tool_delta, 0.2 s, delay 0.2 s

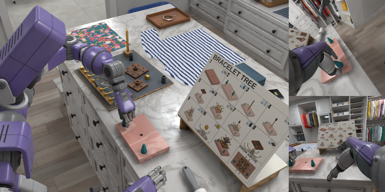R -6 863 612, 8 64 77, 88 -41 25, 96, tips 15 -12 123, 21 106 124, 4 106 125, -13 107 122. L -88 947 963, 0 100 1, -49 0 87, 23, tips 15 -20 124, 15 -74 126, 6 -43 74, -10 -40 66. Base. Camera 1904, 0 64 77, 100 0 0

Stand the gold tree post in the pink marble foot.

R500500500t500500500i500500500m500500500r500500500 L490524436501504477499t500500500i500500500m500500500r500500500 B500500500
